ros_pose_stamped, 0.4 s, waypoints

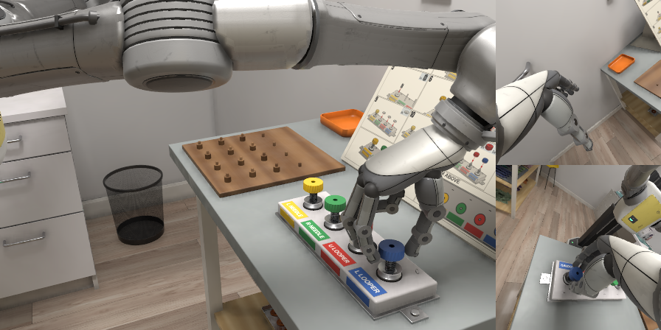R 653 -452 884, 0 2 -100, -96 26 0, 30, tips 15 27 134, 26 74 136, 7 74 135, -11 43 71. L 584 339 1087, 0 0 -100, -100 0 0, 104, tips 9 10 133, 25 -112 135, 6 -113 135, -11 -113 131. Base. Camera 381 -900 1222, 20 89 -41, 97 -24 -4
right_pose: {position: {x: 0.6530, y: -0.4522, z: 0.8841}, orientation: {x: -0.606, y: 0.795, z: 0.007, w: 0.008}}
right_gripper: {position: 0.0302}
right_thumb: {thumb_x: 0.0147, thumb_y: 0.0274, thumb_z: 0.1343}
right_index: {index_x: 0.0256, index_y: 0.0740, index_z: 0.1357}
right_middle: {middle_x: 0.0067, middle_y: 0.0738, middle_z: 0.1353}
right_ring: {ring_x: -0.0107, ring_y: 0.0435, ring_z: 0.0712}
left_pose: {position: {x: 0.5842, y: 0.3385, z: 1.0867}, orientation: {x: 0.707, y: -0.707, z: -0.001, w: 0.001}}
left_gripper: {position: 0.1037}
left_thumb: {thumb_x: 0.0088, thumb_y: 0.0100, thumb_z: 0.1331}
left_index: {index_x: 0.0249, index_y: -0.1124, index_z: 0.1349}
left_middle: {middle_x: 0.0065, middle_y: -0.1126, middle_z: 0.1353}
left_ring: {ring_x: -0.0113, ring_y: -0.1133, ring_z: 0.1313}
base: {forward: 0.0000, left: 0.0000, turn_left: 0.000}

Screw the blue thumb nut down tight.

right_pose: {position: {x: 0.6519, y: -0.4538, z: 0.8853}, orientation: {x: -0.664, y: 0.748, z: 0.002, w: 0.000}}
right_gripper: {position: 0.0306}
right_thumb: {thumb_x: 0.0146, thumb_y: 0.0275, thumb_z: 0.1343}
right_index: {index_x: 0.0256, index_y: 0.0746, index_z: 0.1357}
right_middle: {middle_x: 0.0067, middle_y: 0.0737, middle_z: 0.1352}
right_ring: {ring_x: -0.0108, ring_y: 0.0440, ring_z: 0.0706}
left_pose: {position: {x: 0.5837, y: 0.3383, z: 1.0869}, orientation: {x: 0.707, y: -0.707, z: 0.000, w: 0.001}}
base: {forward: 0.0001, left: 0.0000, turn_left: 0.000}
